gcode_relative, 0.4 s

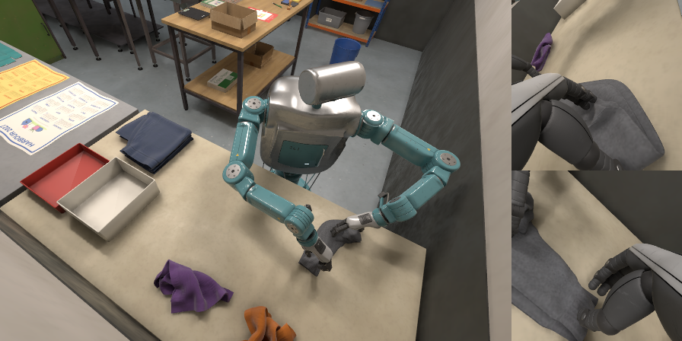R 634 36 850, -1 -1 -100, 52 86 -1, 30, tips 16 26 124, 21 71 125, 4 73 125. L 499 183 818, 1 -3 -100, -21 98 -4, 96, tips 15 12 123, 22 -106 124, 4 -107 126. Base. Camera 928 -207 1684, -62 0 -79, -9 99 7

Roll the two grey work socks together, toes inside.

T1 G91 G1 X0.3 Y2.1 Z-20.8 A-0.1 B0.1 C-0.8 S37.9
T1 M100 (middle) 0.0 -1.5 -0.1
